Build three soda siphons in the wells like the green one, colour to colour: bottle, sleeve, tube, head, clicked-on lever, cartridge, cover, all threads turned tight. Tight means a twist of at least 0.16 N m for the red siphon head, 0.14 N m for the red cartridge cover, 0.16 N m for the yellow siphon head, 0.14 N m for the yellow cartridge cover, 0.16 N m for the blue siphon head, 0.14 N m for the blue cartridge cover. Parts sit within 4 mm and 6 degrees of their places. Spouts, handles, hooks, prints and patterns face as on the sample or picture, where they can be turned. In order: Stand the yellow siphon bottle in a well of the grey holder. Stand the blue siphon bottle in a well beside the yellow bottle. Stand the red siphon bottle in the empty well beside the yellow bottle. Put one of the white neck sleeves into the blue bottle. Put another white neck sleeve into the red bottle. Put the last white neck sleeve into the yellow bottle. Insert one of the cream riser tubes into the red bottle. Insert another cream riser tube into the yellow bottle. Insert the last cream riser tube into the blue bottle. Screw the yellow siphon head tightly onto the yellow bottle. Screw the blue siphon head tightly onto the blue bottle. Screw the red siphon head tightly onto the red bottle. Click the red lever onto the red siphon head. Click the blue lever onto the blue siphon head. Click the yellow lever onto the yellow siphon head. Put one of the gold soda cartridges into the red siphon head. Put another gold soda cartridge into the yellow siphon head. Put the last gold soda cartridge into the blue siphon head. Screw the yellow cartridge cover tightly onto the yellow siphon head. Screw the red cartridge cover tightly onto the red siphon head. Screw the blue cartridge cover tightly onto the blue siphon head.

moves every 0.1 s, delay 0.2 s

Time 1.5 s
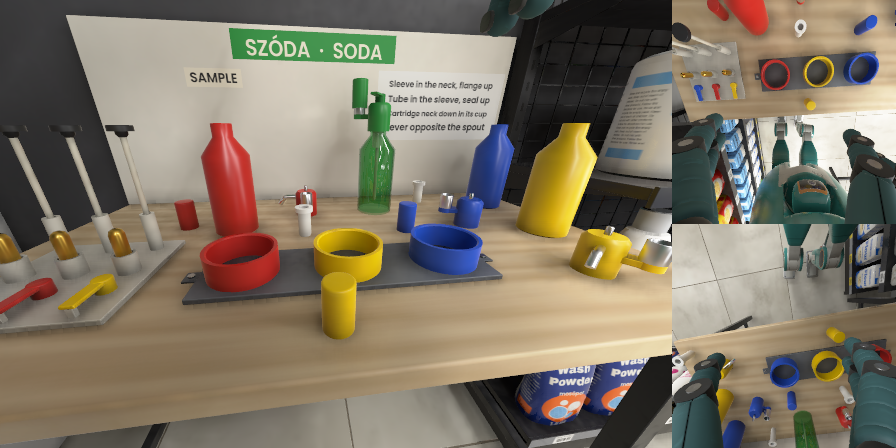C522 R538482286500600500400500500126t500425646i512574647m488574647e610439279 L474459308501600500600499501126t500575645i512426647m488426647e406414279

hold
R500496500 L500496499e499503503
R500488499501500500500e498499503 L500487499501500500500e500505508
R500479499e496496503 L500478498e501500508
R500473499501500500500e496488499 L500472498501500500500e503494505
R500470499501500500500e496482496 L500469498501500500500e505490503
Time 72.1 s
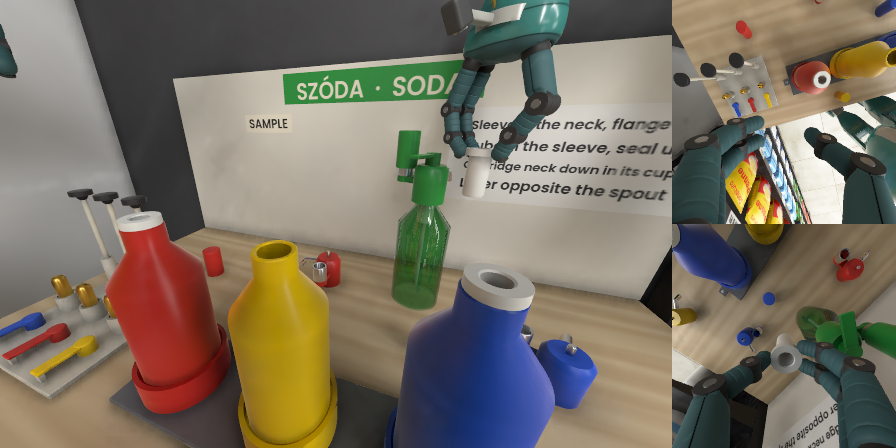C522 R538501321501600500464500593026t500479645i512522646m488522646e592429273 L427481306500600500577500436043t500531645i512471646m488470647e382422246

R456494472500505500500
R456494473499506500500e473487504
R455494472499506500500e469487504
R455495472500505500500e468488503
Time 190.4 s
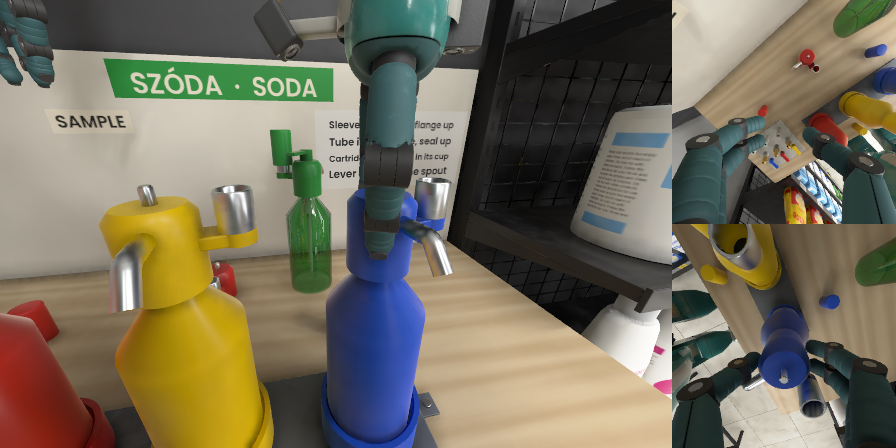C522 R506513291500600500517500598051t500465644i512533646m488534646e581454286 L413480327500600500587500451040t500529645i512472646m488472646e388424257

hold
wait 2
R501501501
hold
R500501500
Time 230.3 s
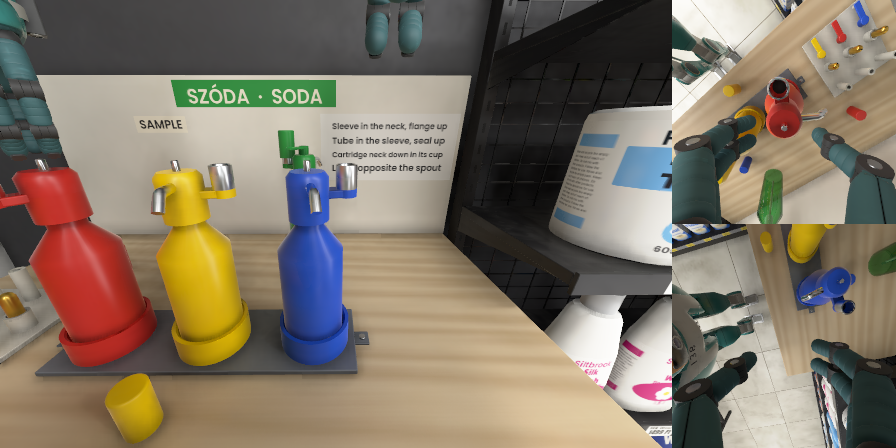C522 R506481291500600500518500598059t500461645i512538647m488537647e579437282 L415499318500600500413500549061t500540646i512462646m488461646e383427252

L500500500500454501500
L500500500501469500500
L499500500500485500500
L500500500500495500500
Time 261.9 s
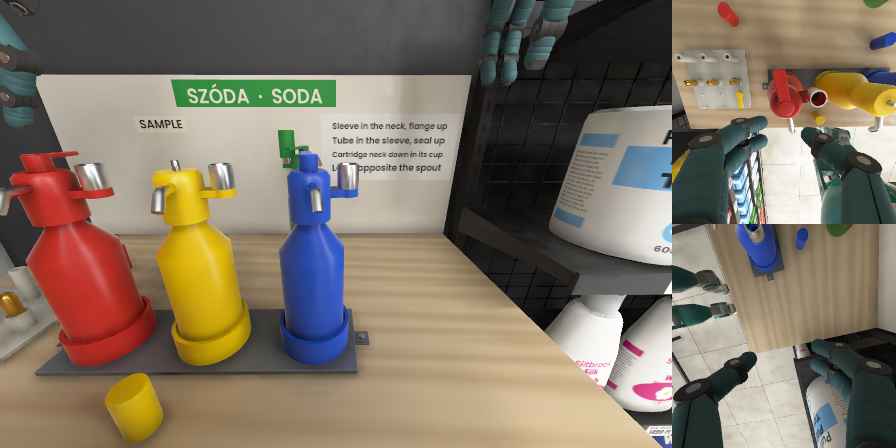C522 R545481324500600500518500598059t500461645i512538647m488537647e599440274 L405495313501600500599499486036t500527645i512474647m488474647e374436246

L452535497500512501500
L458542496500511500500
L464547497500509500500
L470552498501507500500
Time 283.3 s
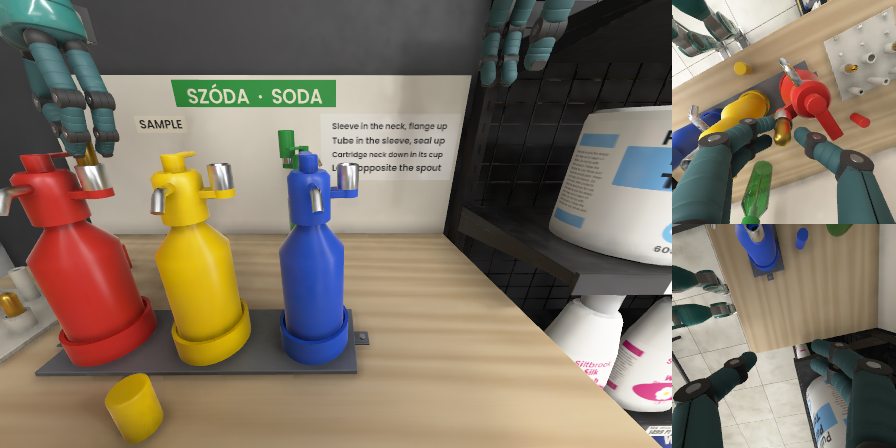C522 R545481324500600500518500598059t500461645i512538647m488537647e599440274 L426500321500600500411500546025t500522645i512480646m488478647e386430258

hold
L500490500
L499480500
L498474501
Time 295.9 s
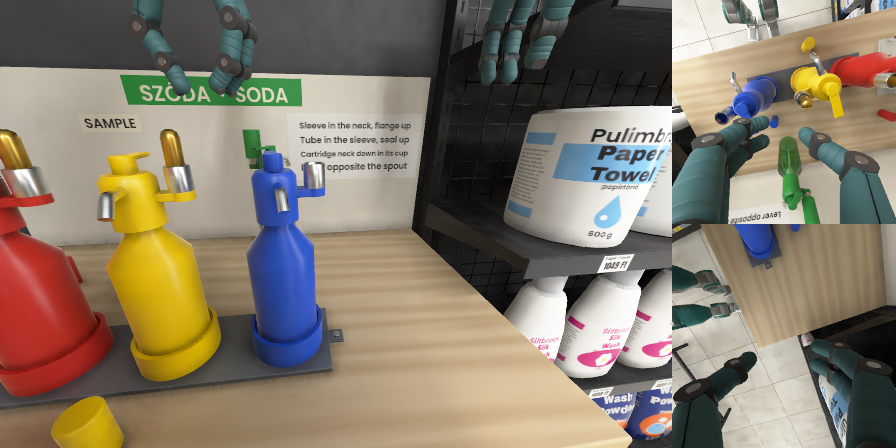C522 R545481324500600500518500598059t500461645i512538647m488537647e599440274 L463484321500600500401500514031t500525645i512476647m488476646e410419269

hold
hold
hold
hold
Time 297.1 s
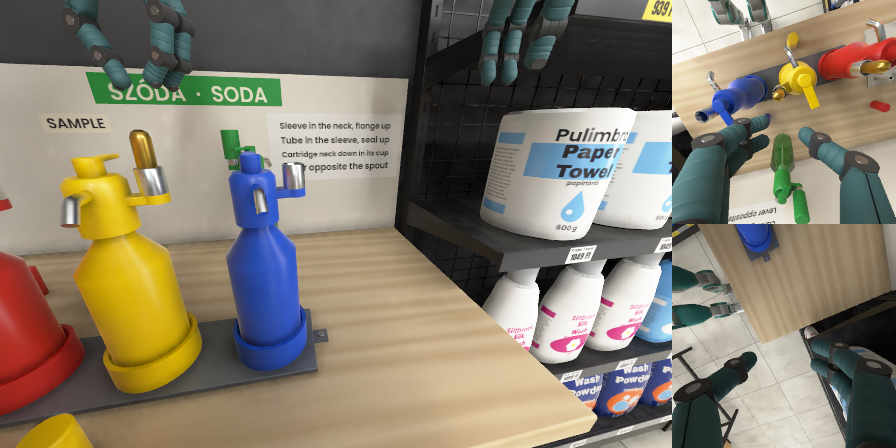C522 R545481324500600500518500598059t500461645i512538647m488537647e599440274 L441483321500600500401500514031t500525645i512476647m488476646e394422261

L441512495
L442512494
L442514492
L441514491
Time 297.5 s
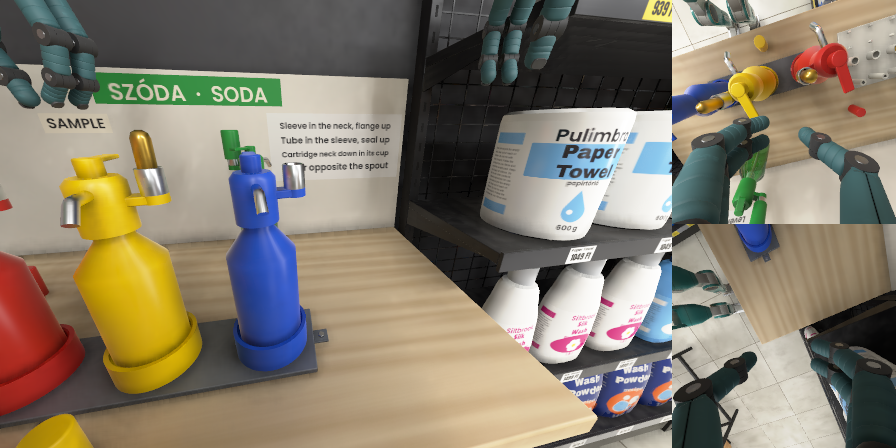C522 R545481324500600500518500598059t500461645i512538647m488537647e599440274 L415488320500600500401500514031t500525645i512476647m488476646e382427251

L442514490
L443514488
L444516486
L444517486e488509481
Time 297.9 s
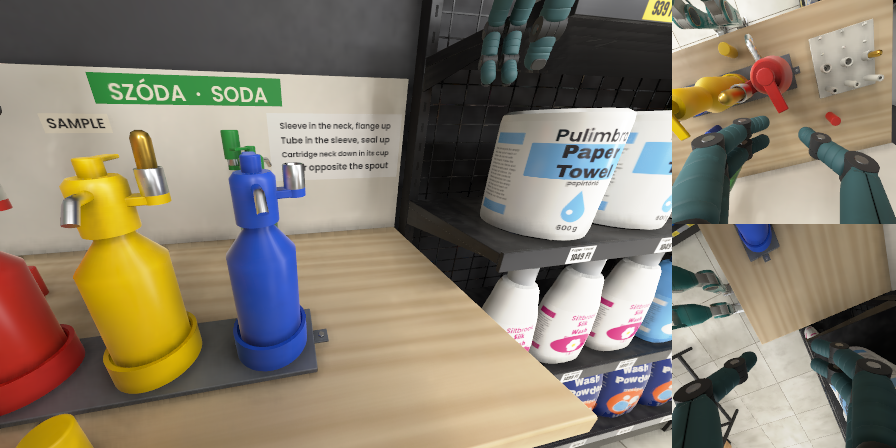C522 R545481324500600500518500598059t500461645i512538647m488537647e599440274 L387495315500600500401500514031t500525645i512476647m488476646e373433242

L445519485e490507483
L447520483
L447522482
L448525481
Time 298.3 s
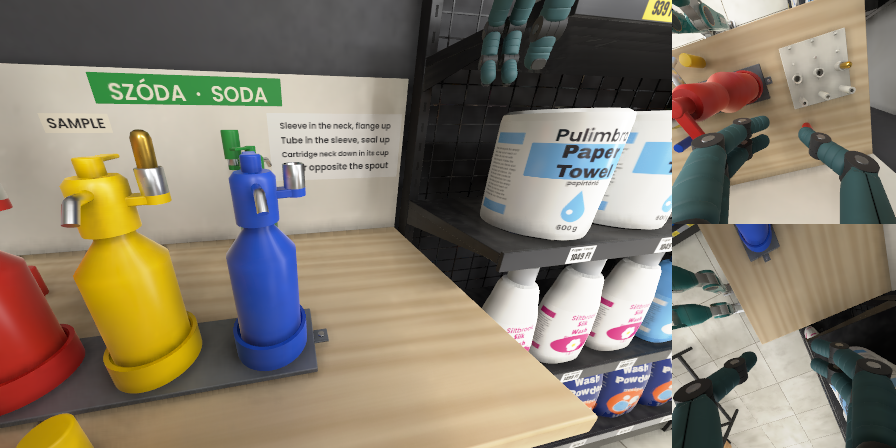C522 R545481324500600500518500598059t500461645i512538647m488537647e599440274 L363503309500600500401500514031t500525645i512476647m488476646e368437234

L451528481
L454531481
L456536480
L460540481
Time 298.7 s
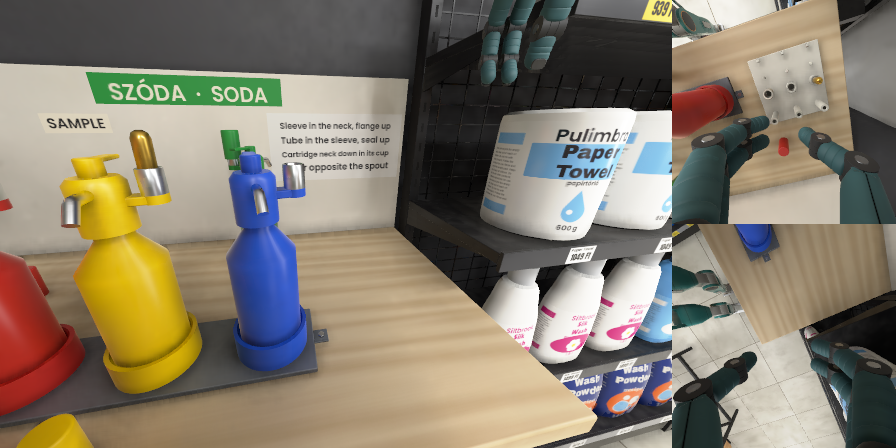C522 R545481324500600500518500598059t500461645i512538647m488537647e599440274 L342515300500600500401500514031t500525645i512476647m488476646e365442231

L468544485
L476546489
L486541493
L493531496
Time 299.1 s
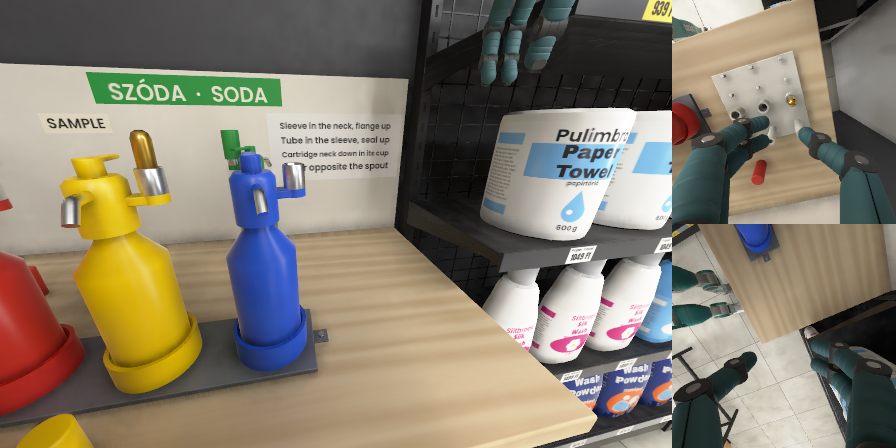C522 R545481324500600500518500598059t500461645i512538647m488537647e599440274 L328534294500600500401500514031t500525645i512476647m488476646e364449234

L498517499
L500507500
L500502500
hold
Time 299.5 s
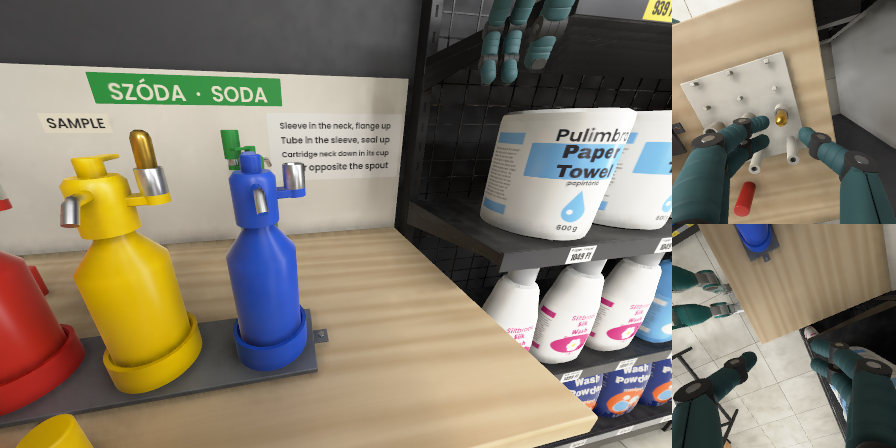C522 R545481324500600500518500598059t500461645i512538647m488537647e599440274 L326543293500600500401500514031t500525645i512476647m488476646e364453236

hold
hold
L500507501e501503506
L501515502e503505510
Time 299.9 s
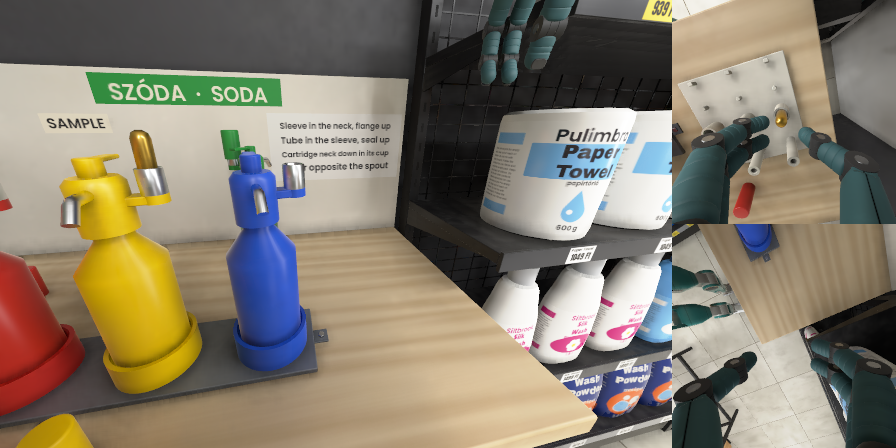C522 R545481324500600500518500598059t500461645i512538647m488537647e599440274 L326543293499600500401499514031t500525645i512476647m488476646e364453236

L501520502
L501521501
L501520500
L500516500t500497500i500504500m500504500
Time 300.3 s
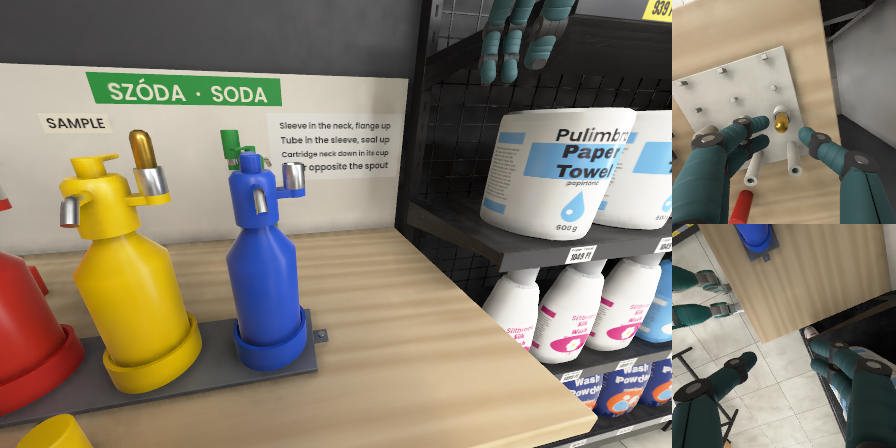C522 R545481324500600500518500598059t500461645i512538647m488537647e599440274 L326551293500600500401500514031t500525645i512476647m488476646e365456240

L500510500t500489500i500512500m500512500
L500504500t500489500i500512500
L500501500t500498500i500502500m500502500
Lt500494498i500505498m500505498
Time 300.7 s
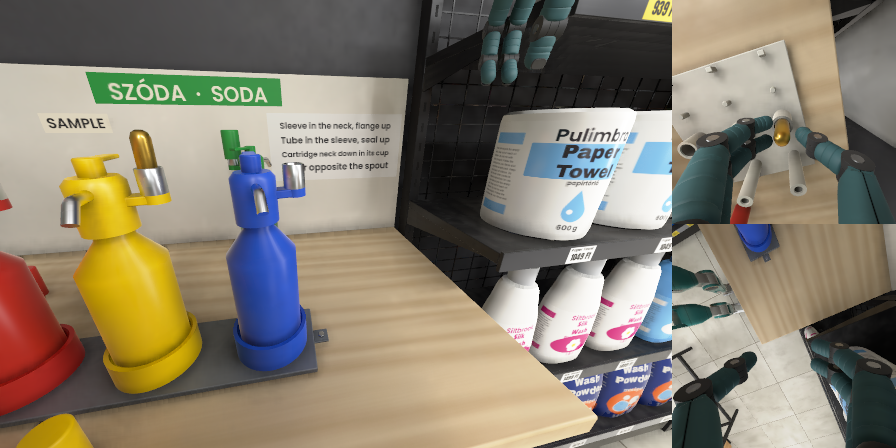C522 R545481324500600500518500598059t500461645i512538647m488537647e599440274 L326556293500600500401500514015t500517645i512485647m488485647e365459242

Lt500489496i500508497m500508497
Lt500490497
Lt500494498i500505499m500506499
Lt500494497i500505498m500506498
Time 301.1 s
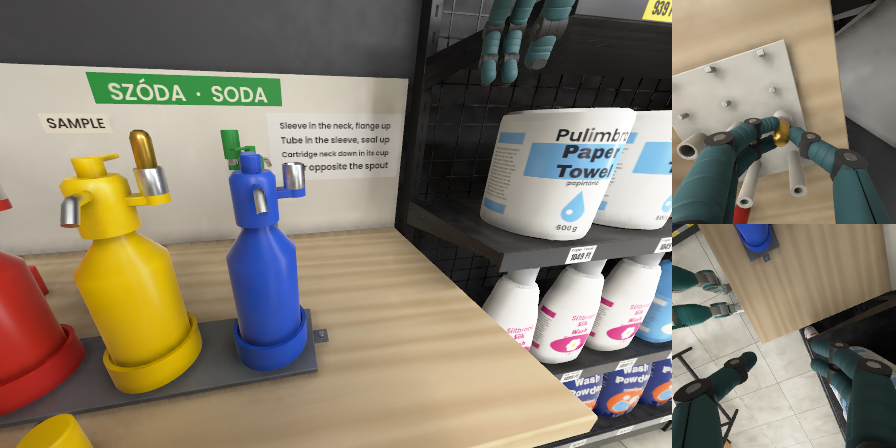C522 R545481324500600500518500598059t500461645i512538647m488537647e599440274 L326556293499600500401499514008t500513644i512488646m488487646e365459242

Lt500493497i500506498m500507498
hold
Lt500492497
hold
L499498500i500507498m500507497
L499490500t500491497
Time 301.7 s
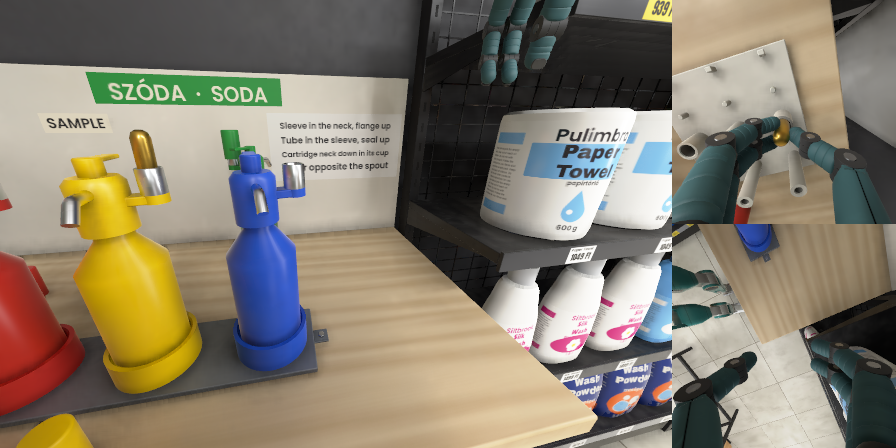C522 R545481324500600500518500598059t500461645i512538647m488537647e599440274 L326556293500600500401500514008t500513644i512488646m488488646e365459242

L500480500m500508497
L502474501i500507497
L506472504t500490496
L515475512
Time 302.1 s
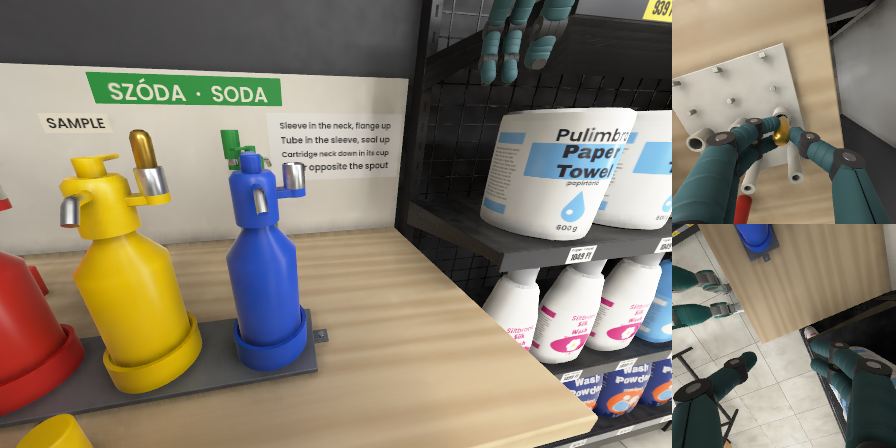C522 R545481324500600500518500598059t500461645i512538647m488537647e599440274 L326548294499600500401499514008t500513645i512488646m488488646e365455239

L524479521m500508497
L532481527i500508497
L537480529t500489495m500509497
L538480528
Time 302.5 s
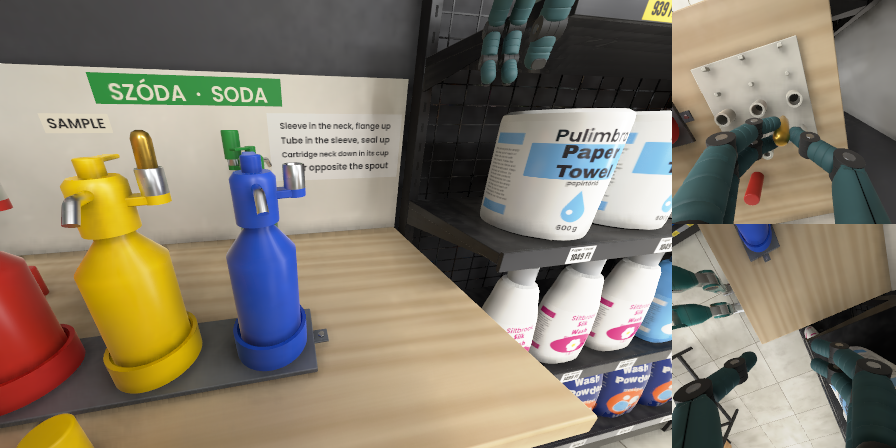C522 R545481324500600500518500598059t500461645i512538647m488537647e599440274 L336539301499600500401499514008t500513645i512488646m488488646e366450240

L540480528500500499500
L540480526e511488515
L541480525
L542479524
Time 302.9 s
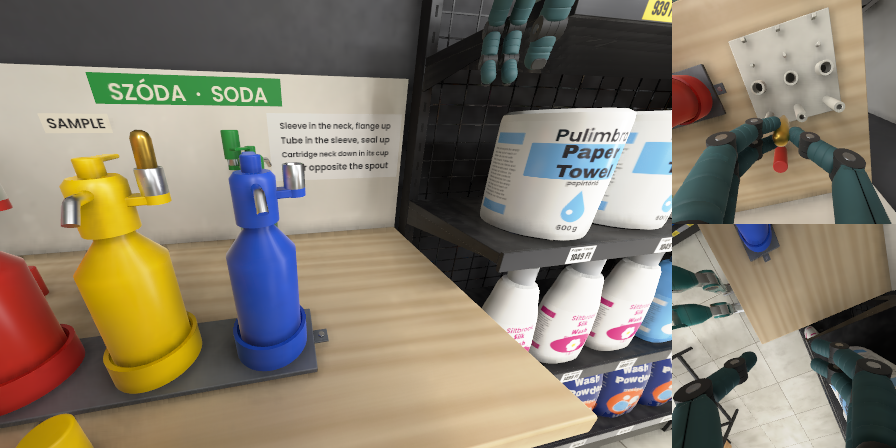C522 R545481324500600500518500598059t500461645i512538647m488537647e599440274 L353530313500600500401500514007t500513645i512488646m488488646e370445245

L542480522
L543480520
L544480519
L544480517
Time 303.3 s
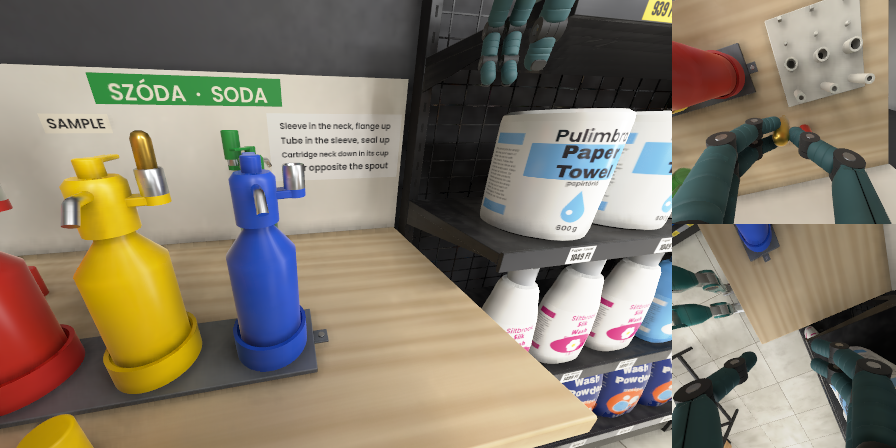C522 R545481324500600500518500598059t500461645i512538647m488537647e599440274 L373520324500600500401500514007t500513645i512488646m488488646e375441251

L545479517e518487517
L545479514
L546479512
L546479510
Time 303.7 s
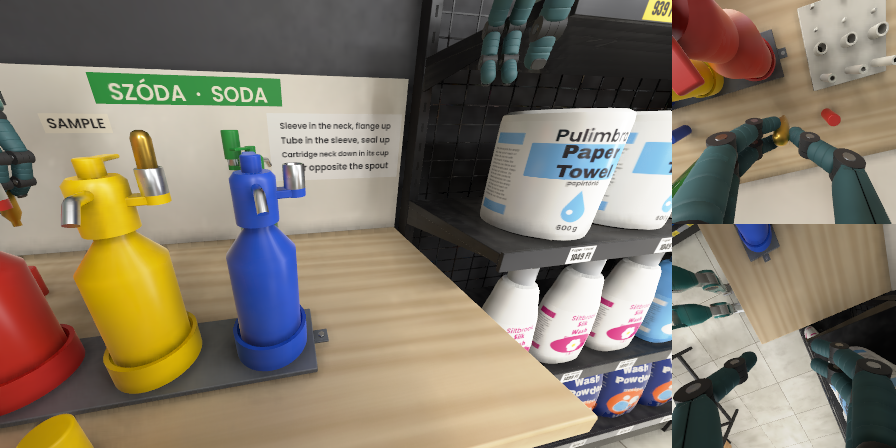C522 R545481324500600500518500598059t500461645i512538647m488537647e599440274 L390512329500600500401500514007t500513645i512488646m488488646e382435257

L547480508
L547480507
L548480506
L549480504
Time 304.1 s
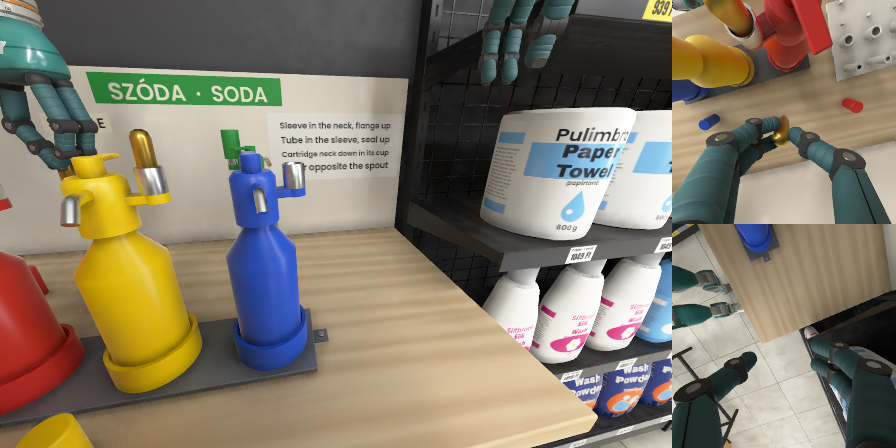C522 R545481324500600500518500598059t500461645i512538647m488537647e599440274 L410503333500600500401500514007t500513645i512488646m488488646e390431263

L548481501e524486510
L548481499
L548482497
L549483495
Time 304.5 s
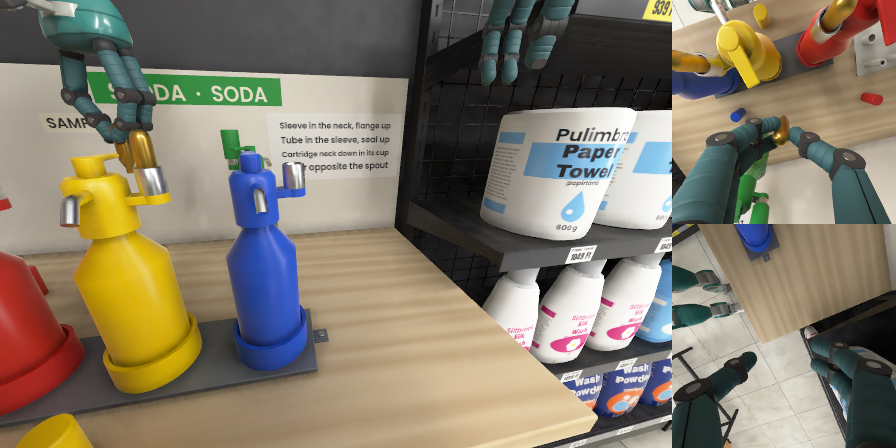C522 R545481324500600500518500598059t500461645i512538647m488537647e599440274 L431495334500600500401500514007t500513645i512488646m488488646e400425267

L549483495
L548484493
L548485491
L548487489
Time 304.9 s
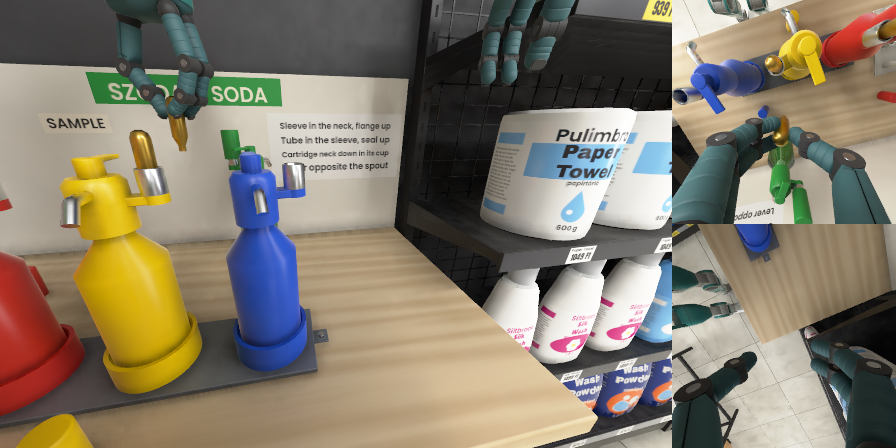C522 R545481324500600500518500598059t500461645i512538647m488537647e599440274 L453488331500600500401500514007t500513645i512488646m488488646e410421270

L549488487e529489503
L549492486e531489502
L545497485e527493502
L536503487
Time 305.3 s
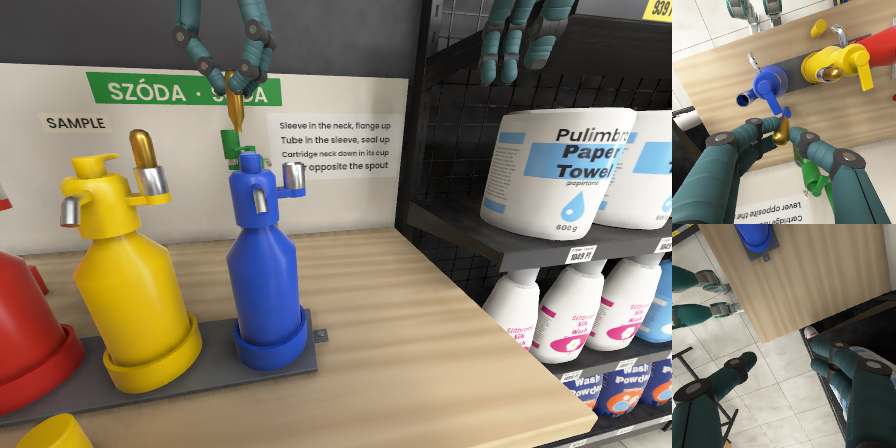C522 R545481324500600500518500598059t500461645i512538647m488537647e599440274 L476483325500600500401500514007t500513645i512488646m488488646e423416272

L524509491
L512510496
L504506499
hold
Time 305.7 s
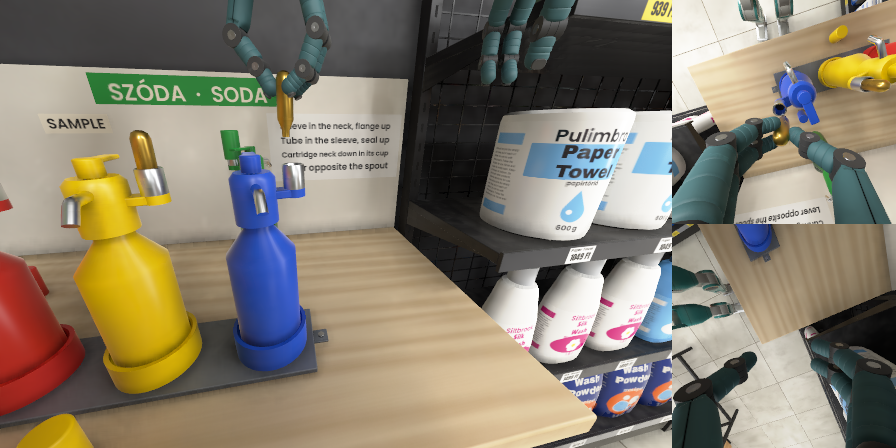C522 R545481324500600500518500598059t500461645i512538647m488537647e599440274 L485486322500600500401500514007t500513645i512488646m488488646e429416273

hold
hold
L500500500
L500501500
L501508498
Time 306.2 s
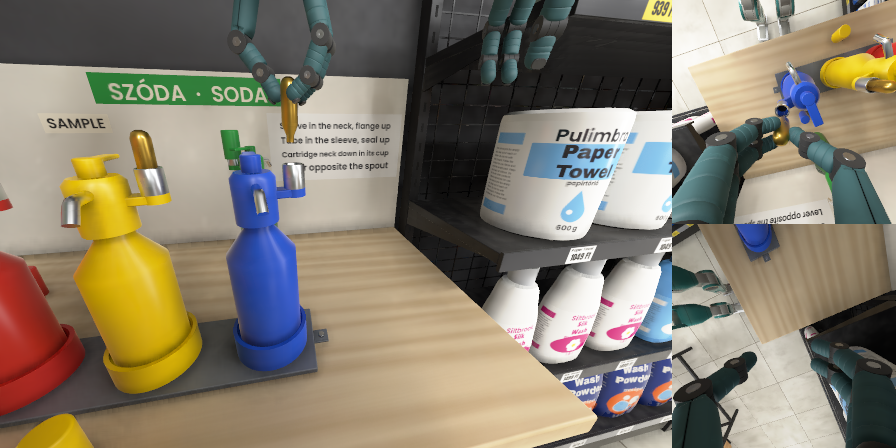C522 R545481324500600500518500598059t500461645i512538647m488537647e599440274 L485486322500600500401500514007t500513645i512488646m488488646e429416273

L502515497
L502516498
L501514499
L499515500
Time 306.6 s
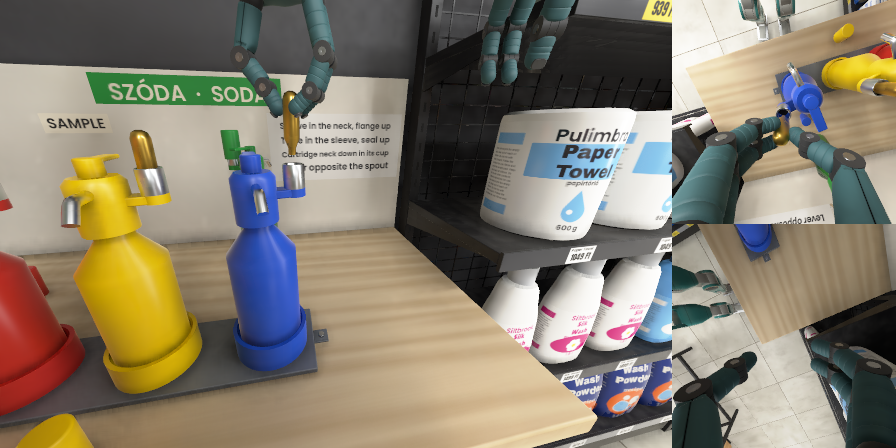C522 R545481324500600500518500598059t500461645i512538647m488537647e599440274 L486491321500600499401500514007t500513645i512488646m488488646e429418274

L499516500t500490496m500510496
L499514500
L499510500
L499506500
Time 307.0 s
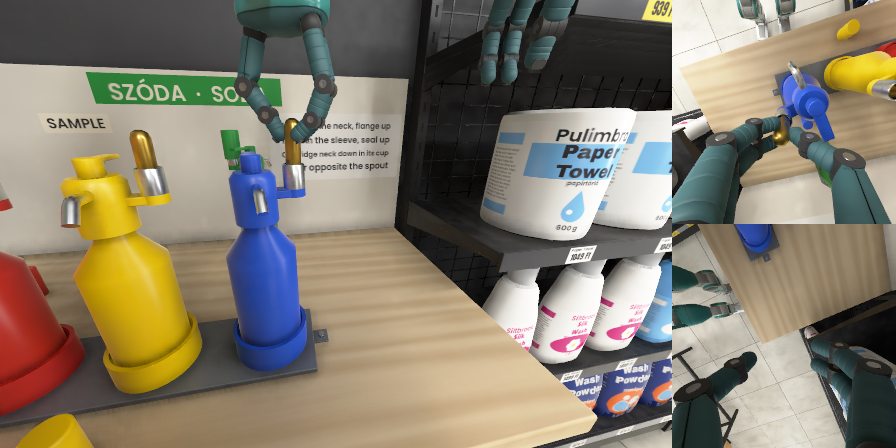C522 R545481324500600500518500598059t500461645i512538647m488537647e599440274 L485497321500600500401500514007t500513645i512488646m488488646e429420275

L500503500
hold
L500501500
hold
hold
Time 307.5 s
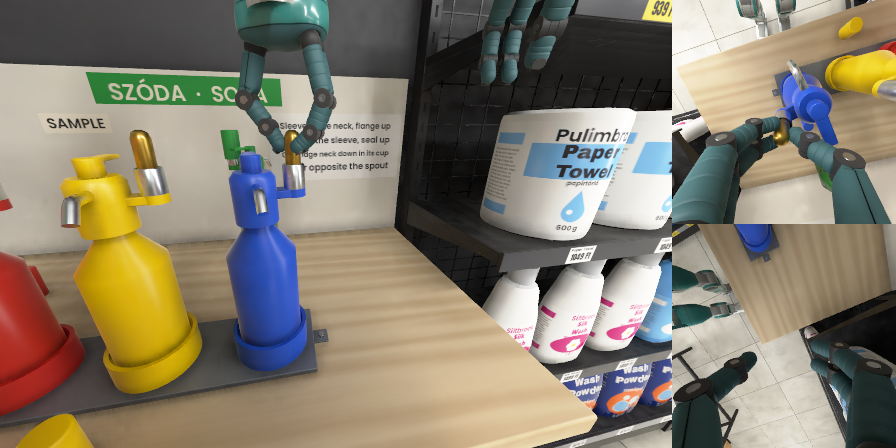C522 R545481324500600500518500598059t500461645i512538647m488537647e599440274 L485499321500600500401500514008t500513645i512488646m488488646e429421276

Lt500495498i500504499m500505498
Lt500499500i500501500m500500501
Lt500502500i500498500m500498500
Lt500503500i500497500m500497500
Lt500504500i500496500m500496500
L500500500t500507500i500492500m500492500
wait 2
